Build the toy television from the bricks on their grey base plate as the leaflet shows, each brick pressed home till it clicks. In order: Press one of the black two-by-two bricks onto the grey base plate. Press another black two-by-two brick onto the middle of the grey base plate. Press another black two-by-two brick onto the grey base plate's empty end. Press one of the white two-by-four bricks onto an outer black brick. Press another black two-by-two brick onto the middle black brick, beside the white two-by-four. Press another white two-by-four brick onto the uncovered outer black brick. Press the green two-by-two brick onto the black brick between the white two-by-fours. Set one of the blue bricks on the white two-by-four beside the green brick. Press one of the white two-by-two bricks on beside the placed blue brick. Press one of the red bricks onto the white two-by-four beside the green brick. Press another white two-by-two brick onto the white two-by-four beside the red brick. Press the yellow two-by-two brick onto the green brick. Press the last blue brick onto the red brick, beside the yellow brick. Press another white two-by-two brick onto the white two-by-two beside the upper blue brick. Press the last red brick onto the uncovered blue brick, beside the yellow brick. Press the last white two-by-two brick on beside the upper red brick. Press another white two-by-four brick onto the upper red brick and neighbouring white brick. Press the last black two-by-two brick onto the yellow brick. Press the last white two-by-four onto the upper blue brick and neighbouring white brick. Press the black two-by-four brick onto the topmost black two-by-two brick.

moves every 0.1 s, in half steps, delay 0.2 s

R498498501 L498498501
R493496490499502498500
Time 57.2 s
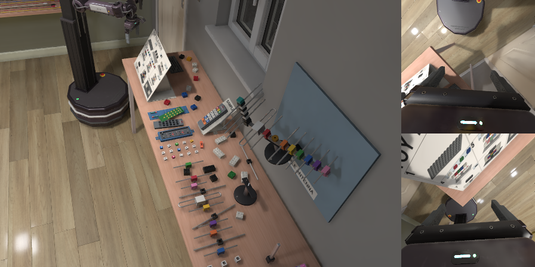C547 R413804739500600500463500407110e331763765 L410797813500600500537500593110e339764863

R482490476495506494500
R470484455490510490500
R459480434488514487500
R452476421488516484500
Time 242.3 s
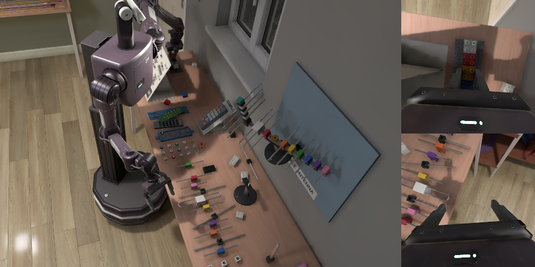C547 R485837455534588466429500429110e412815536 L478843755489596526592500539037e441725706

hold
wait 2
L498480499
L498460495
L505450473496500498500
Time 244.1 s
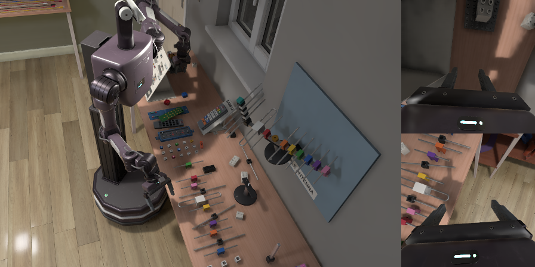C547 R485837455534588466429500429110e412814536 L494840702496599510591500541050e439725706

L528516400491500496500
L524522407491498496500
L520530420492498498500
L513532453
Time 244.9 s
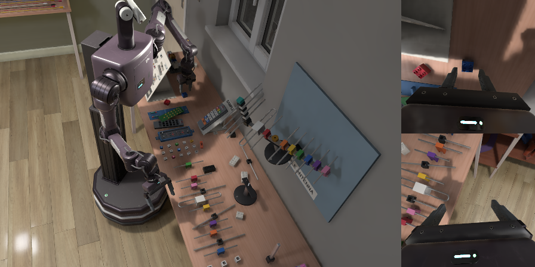C547 R485837455534588466429500429110e412814536 L504851671499600500590500543050e461734709

hold
L496512500
L494528504500498500500
L494532504e516508499
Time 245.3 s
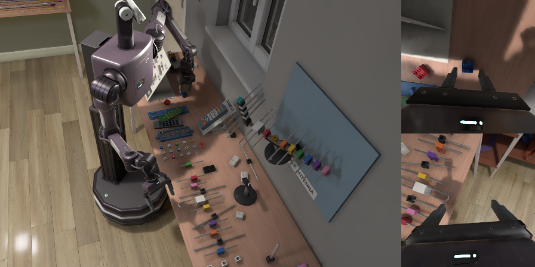C547 R485837455534588466429500429110e412814536 L504852671500600500590500543050e461735709

L496528500e516512499
L498516499
hold
hold
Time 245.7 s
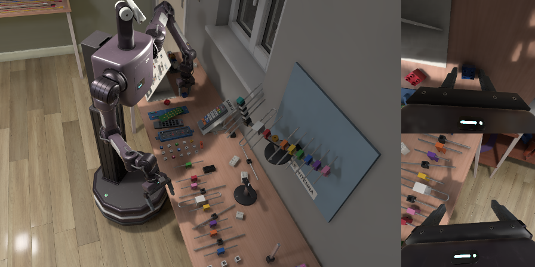C547 R485837455534588466429500429110e412815536 L503859671499600500590501543050e465736709

L496498498501500498470
hold
L498498499
hold
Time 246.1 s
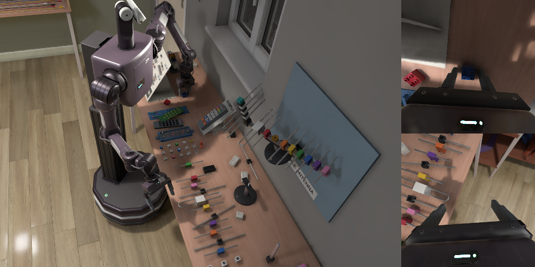C547 R485837455534588466429500429110e412815536 L503859671500600500590500543050e465737709

hold
hold
hold
hold
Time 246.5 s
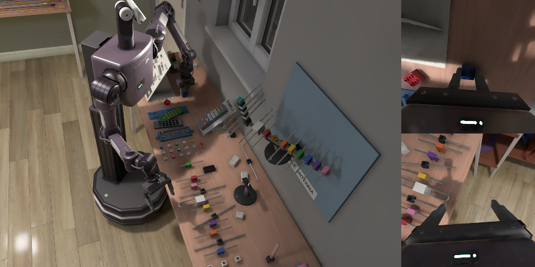C547 R485837455534588466429500429110e412815536 L503859671500600500590500543030e465737709

L498478499
L497454501
L494432513
L488420528
L478430556e411474491
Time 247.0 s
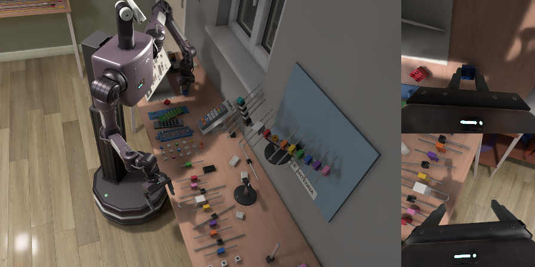C547 R485837455534588466429500429110e412815536 L503852672500600500590500543030e461735709

L472452582e409474485
L470470595500502500500e424474482
L467482600
L467486600500502500500
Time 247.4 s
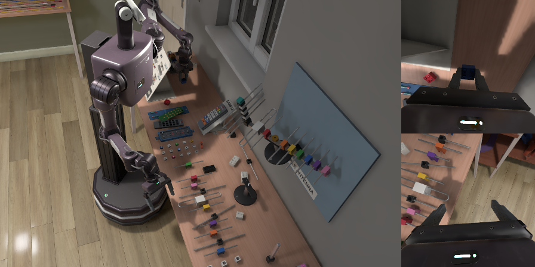C547 R484837455534588466429500429110e412815536 L499839686500600500590500543030e442729707

L467486602
L468486600500502500500e477486488
L468486600e482490491
L468486600
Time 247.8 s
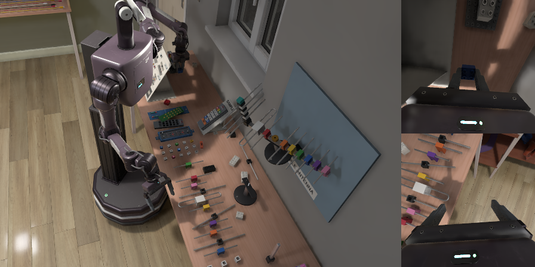C547 R485837455534588466429500429110e412814536 L492836709500600500591500542030e432723704

L468486600503502499500
L467486600
L467486600500502500500
L468486598
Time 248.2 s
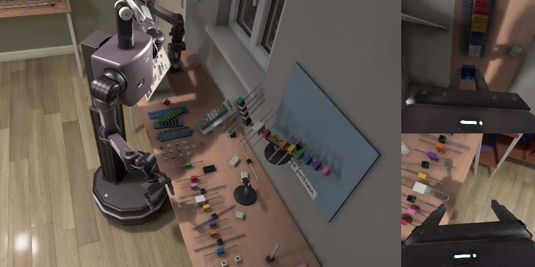C547 R485837455534588466429500429110e412815536 L485833732500600500591500541030e431721702

L468488598502502501500e528508512
L469494592
L472502582500502500500
L483516552
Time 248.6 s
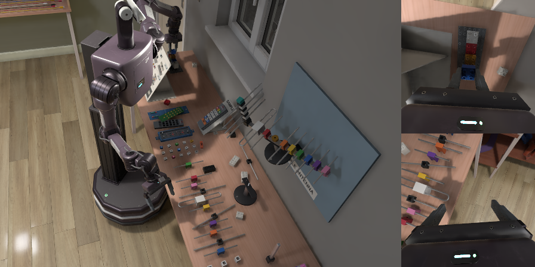C547 R485837455534588466429500429110e412814536 L478831754500600500592500539030e436721704

L493526519503500499500
L496518503
hold
L499498497500500500500
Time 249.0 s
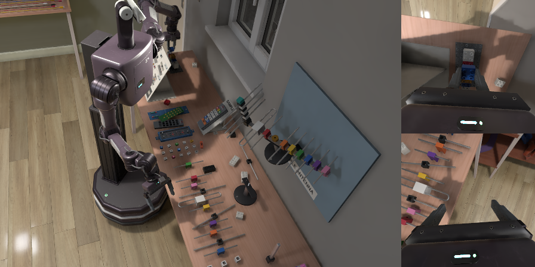C547 R485837455534588466429500429110e412814536 L475835764500600500592500538030e442725707

hold
L498500499
hold
hold
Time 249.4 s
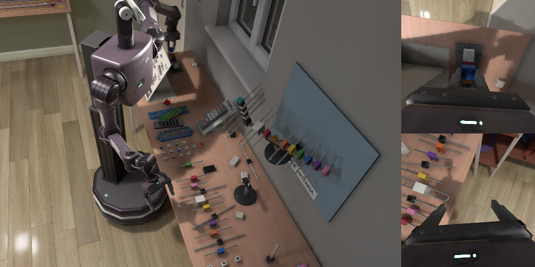C547 R485837455534588466429500429110e412814536 L475835764500600500592500538030e443725707

hold
L499512497
L499526497
L500528496
L501522494
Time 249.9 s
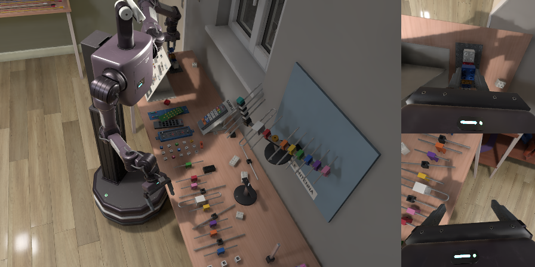C547 R484837455534588466429500429110e412814536 L475836763500600500592500538030e443726707

L498514495
L497508496
hold
hold
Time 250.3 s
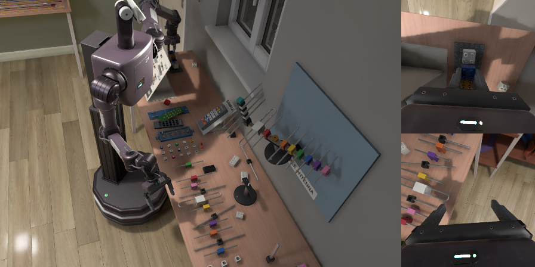C547 R485837455534588466429500429110e412814536 L475842763500600500592500538030e444729708

L498508499
L498516499
L498520499
L498524499
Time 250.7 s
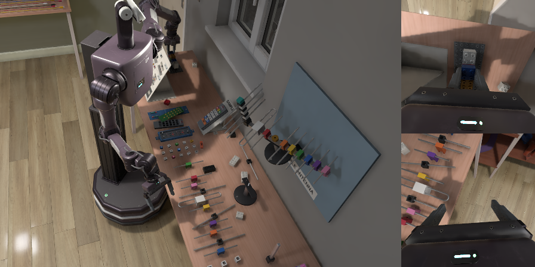C547 R485837454534588466429500429110e412814536 L475842763500600500592500539030e444730708

hold
hold
L498514499
L498504499
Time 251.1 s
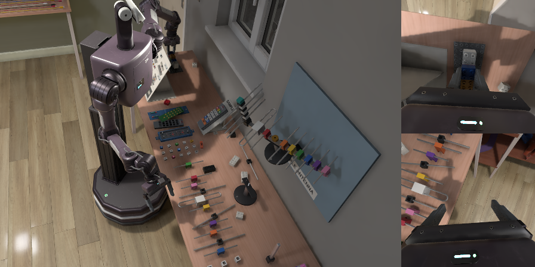C547 R484837454534588466429501429110e411814536 L475843762500600501592500539030e445730708

L498500499
hold
hold
hold
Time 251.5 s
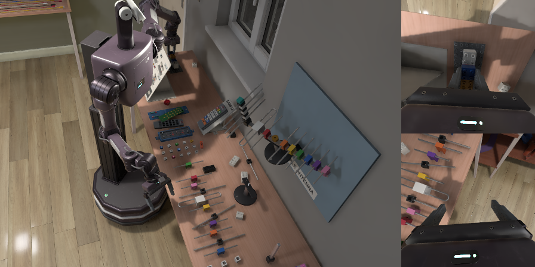C547 R485837455534588466429500429110e412815536 L475843763500600500592500538030e444730708

L498500499500500500520
hold
hold
hold
hold
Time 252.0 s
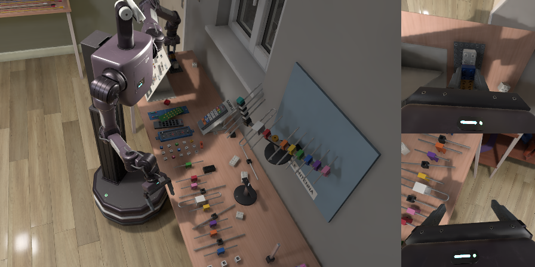C547 R485837455534588466429500429110e412814536 L475843763500600500592500538033e444730708

hold
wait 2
L498478499
L499458497
L506452496501496498500
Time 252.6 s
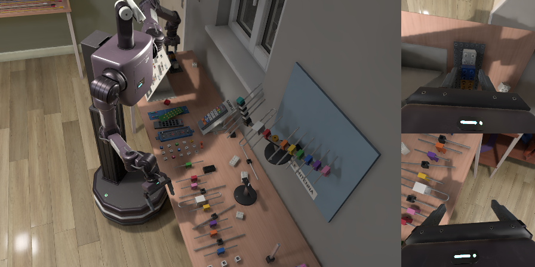C547 R485837455534588466429500429110e412814536 L475843763500600500592500538050e444730708

L515458496501490498500
L525476495499480497500
L530494495499470497500
L537504494500464496500e500526504
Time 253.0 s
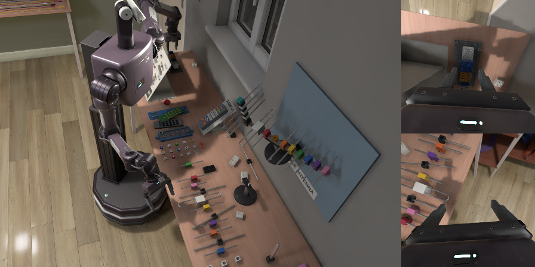C547 R484837454534588466429500429110e412814536 L477834762501600501591499542050e442725707

L542510492498464495500
L542512492498464495500
L540512491500464496500
L540512491500464496500
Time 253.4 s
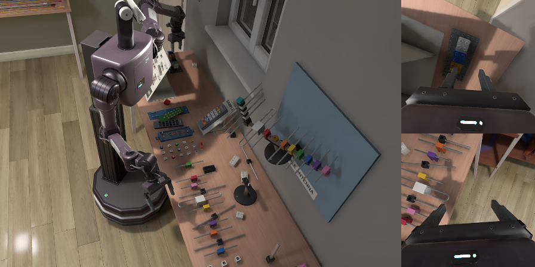C547 R485837455534588466429500429110e412815536 L486834761504600500577497563050e443729708

L542512492497464496500
L542512492497464496500
L542512492498464495500
L541510494498464495500
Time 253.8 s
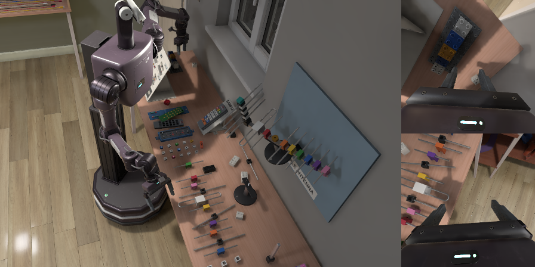C547 R485837455534588466429500429110e412815536 L495838760507600501556496583050e446734709

L541510494497464496500
L542512492496464496500
L542512492496466496500
L539512493497464496500
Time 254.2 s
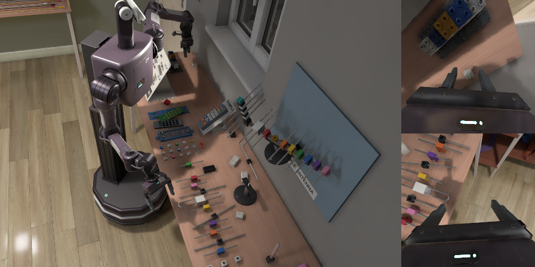C547 R485837455534588466429500429110e412815536 L505840758509600501530496595050e451739709

L538514492497464496500
L533518492496470496500
L527524496497476496500
L515530496499486497500
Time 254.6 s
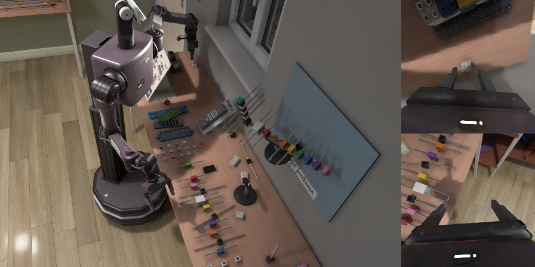C547 R485837455534588466429500429110e412815536 L515844757512599501503499600050e456744710

L505530498
L501516498
L498504499
hold
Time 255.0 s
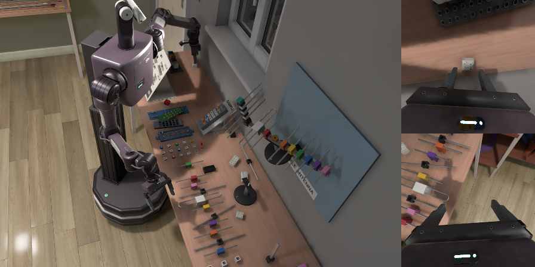C547 R485837455534588466429500429110e412815536 L519851756514599501491500600050e461747709

hold
L495512497500496500500e501514498
L491528496500492500500
L493532496
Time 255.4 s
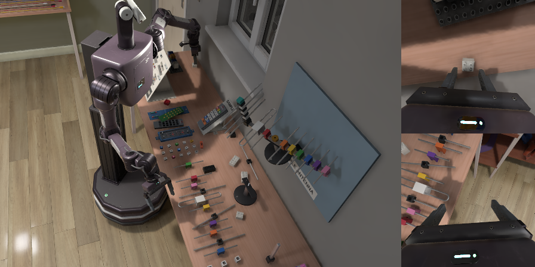C547 R485837455534588466429500429110e412815536 L519851756514599501491500600050e462747709

L496526498
L498512499
L498502499
hold
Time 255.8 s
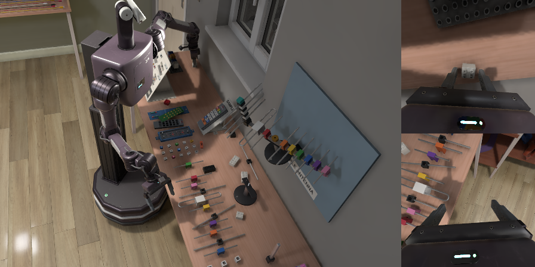C547 R485837455534588466429500429110e412815536 L518858756514599501488500599050e463751709

L499496497500500500470
hold
L498498499
hold
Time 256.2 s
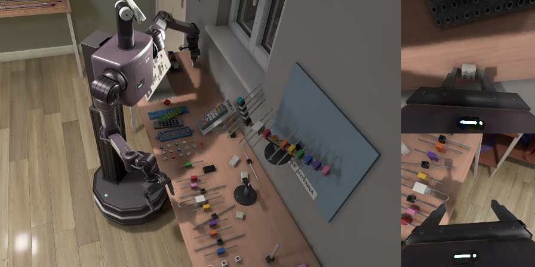C547 R485837455534588466429500429110e412815536 L519859756514599501488500599050e463751709

hold
hold
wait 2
L496478498
L495456497
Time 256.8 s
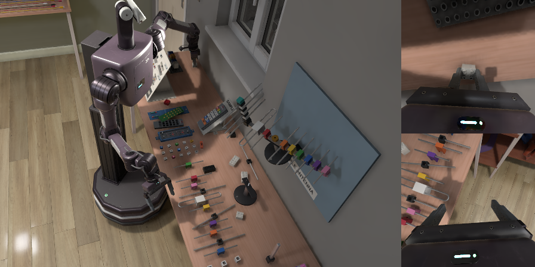C547 R485837455534588466429500429110e412815536 L519859756514599501488500599030e463751709

L489438499
L483430503
L477440506500508500500
L474458507500518500500
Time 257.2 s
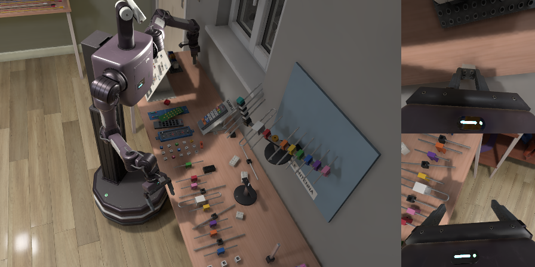C547 R485837455534588466429500429110e412815536 L518851756514599502488500599030e459748709

L471470508500528500500
L469476509498534499500
L462480510498534499500
L459484511501534498500
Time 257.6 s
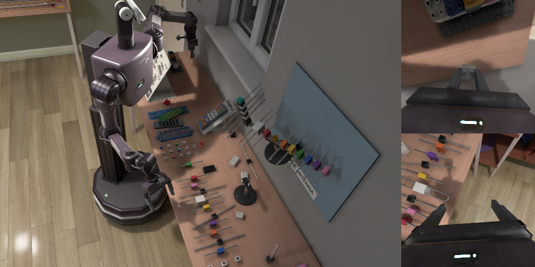C547 R485837455534588466429500429110e412815536 L513840758514599500501500600030e453743710

L456486511501536498500
L453486512500536500500
L455488513500536500500
L455488513500534500500
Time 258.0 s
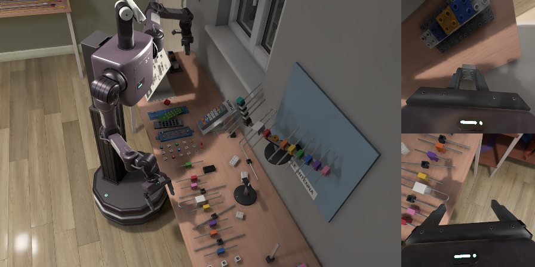C547 R485837455534588466429500429110e412815536 L504837760514599496528500596030e451738709

L453488512500534500500
L453488514500536500500e502488501
L453488514500536500500e504494500
L453488512500536500500
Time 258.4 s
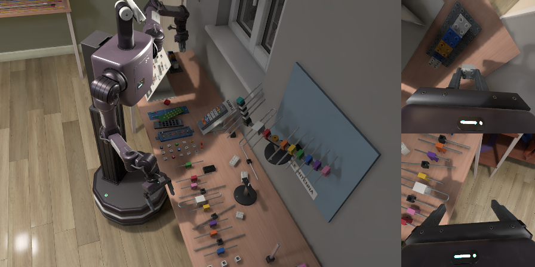C547 R485837455534588466429500429110e412815536 L494834763512599492553500585030e450734709

L453486512502534501500
L453486512502534501500
L453488512500536500500
L455490513500536500500
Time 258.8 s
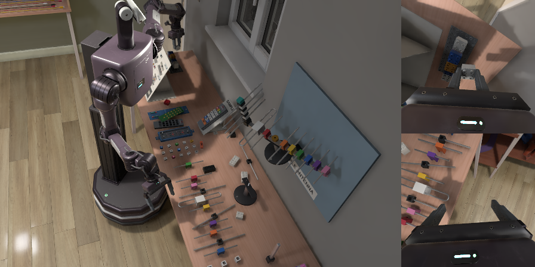C547 R485837455534588466429500429110e412815536 L484832767509599490574500567030e450731709

L461498512500532500500
L469508509500526500500
L479518505500514500500
L488524501500504500500
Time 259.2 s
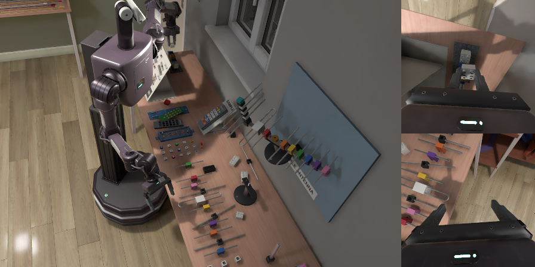C547 R485837455534588466429500429110e412815536 L475830770506599487589500545030e452729709

L496518500
hold
hold
hold
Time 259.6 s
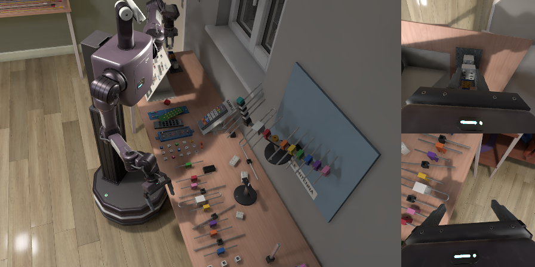C547 R485837455534588466429500429110e413815536 L472835771505599487592500539030e454732709

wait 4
L499498497
hold
hold
L499512497
L500526496
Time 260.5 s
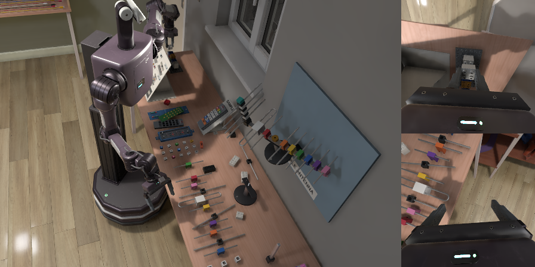C547 R485837455534588466429500429110e412815536 L472835771505599487592500539030e453732709

L504528493
L502522492
L501514494
L499506497
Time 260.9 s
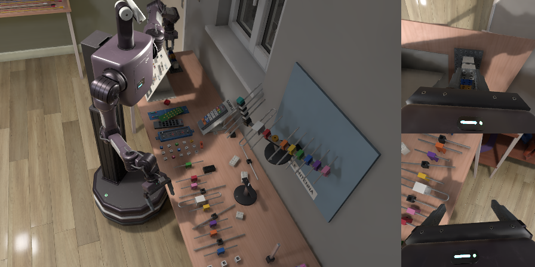C547 R485837455534588466429500429110e412815536 L473840770505599487592500539030e454735709

hold
L498502499
hold
hold
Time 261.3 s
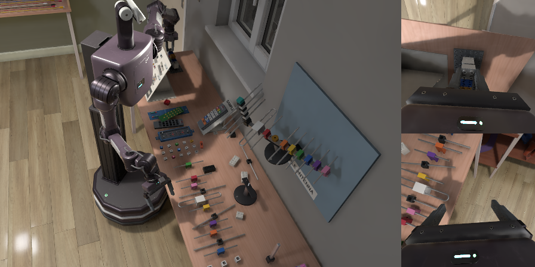C547 R485837454534588466429500429110e412815536 L473842770505599487592500539030e454736710

hold
hold
L498502499501502498500
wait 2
L498498499
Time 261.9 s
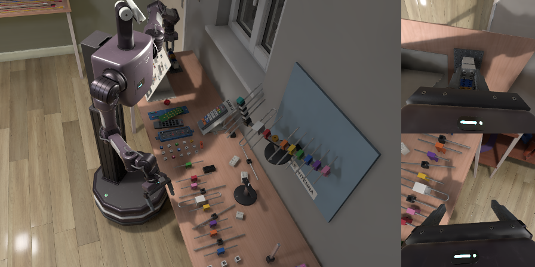C547 R485837454534588466429500429110e412815536 L473842770505599487592500538030e454736710

L498496499
L496496498
L495496497
L496498496
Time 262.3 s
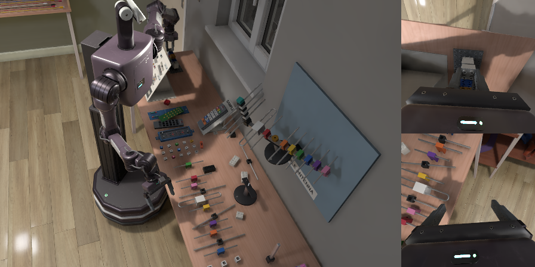C547 R485837455534588466429500429110e412815536 L473842770505599487592500538030e454736710

L497500496
hold
L498502499
L498510499
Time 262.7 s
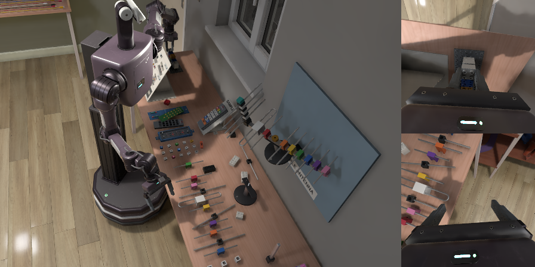C547 R485837455534588466429500429110e413815536 L472842770505599487592500538030e453736710

L499516497
L499520497
L500524496
L500526496
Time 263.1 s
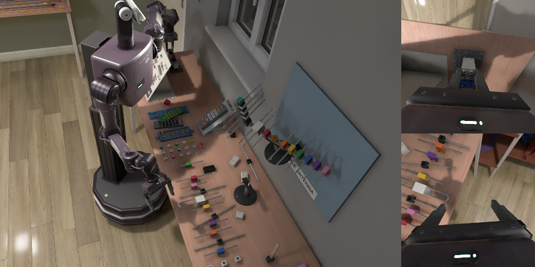C547 R484837454534588466429500429110e412815536 L472843770506599487592500538030e454737710

L500524496
L499514497
L499504497
L499500497
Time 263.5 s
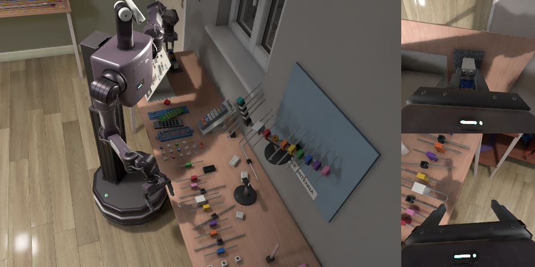C547 R484837454534588466429500429110e412815536 L472843770506599488592499538030e455738710

hold
hold
hold
L499500497500500500520
hold
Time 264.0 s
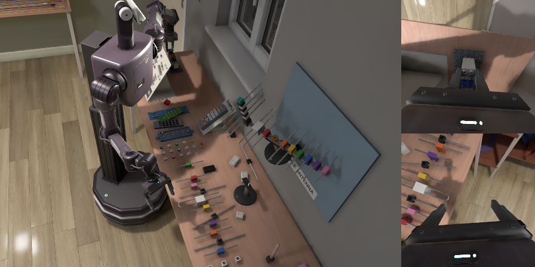C547 R485837455534588466429500429110e412815536 L472843770506599487592500538030e454736710

hold
hold
hold
hold
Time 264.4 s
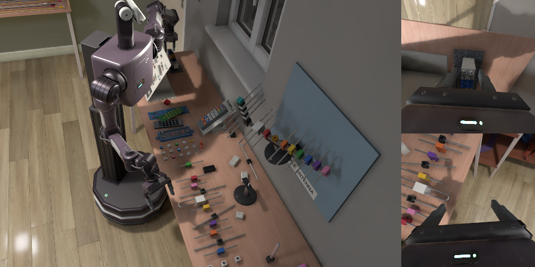C547 R485837455534588466429500429110e413815536 L472843770506599487592500538050e454736710

L496498498
hold
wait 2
L498478499500500500489
L499458497
